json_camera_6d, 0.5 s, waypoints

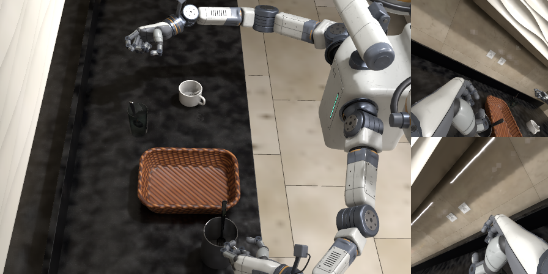R -199 -259 1766, -22 86 -46, -97 -21 8, 32, tips 15 15 108, 16 79 109, 7 44 74, -10 40 66, -21 39 59. L 82 247 1367, -23 -47 85, 97 -15 18, 12, tips 17 -28 107, 17 -66 108, 6 -44 74, -10 -41 66, -21 -39 59. Camera 1457, 6 -65 -75
{"right": {"position": [-0.199, -0.259, 1.766], "rotation": [0.030, -0.470, -0.882, -0.975, -0.208, 0.078], "gripper": 0.032, "thumb": [0.015, 0.015, 0.108], "index": [0.016, 0.079, 0.109], "middle": [0.007, 0.044, 0.074], "ring": [-0.010, 0.040, 0.066], "little": [-0.021, 0.039, 0.059]}, "left": {"position": [0.082, 0.247, 1.367], "rotation": [-0.042, -0.869, -0.493, 0.972, -0.150, 0.181], "gripper": 0.012, "thumb": [0.017, -0.028, 0.107], "index": [0.017, -0.066, 0.108], "middle": [0.006, -0.044, 0.074], "ring": [-0.010, -0.041, 0.066], "little": [-0.021, -0.039, 0.059]}}

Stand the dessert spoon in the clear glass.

{"right": {"position": [-0.198, -0.263, 1.766], "rotation": [0.031, -0.471, -0.881, -0.975, -0.207, 0.076], "gripper": 0.032, "thumb": [0.015, 0.014, 0.108], "index": [0.015, 0.079, 0.109], "middle": [0.007, 0.044, 0.073], "ring": [-0.010, 0.040, 0.066], "little": [-0.021, 0.039, 0.059]}, "left": {"position": [0.082, 0.247, 1.366], "rotation": [-0.043, -0.869, -0.493, 0.972, -0.150, 0.181], "gripper": 0.012, "thumb": [0.017, -0.027, 0.107], "index": [0.017, -0.066, 0.108], "middle": [0.006, -0.044, 0.074], "ring": [-0.010, -0.041, 0.065], "little": [-0.021, -0.040, 0.059]}}
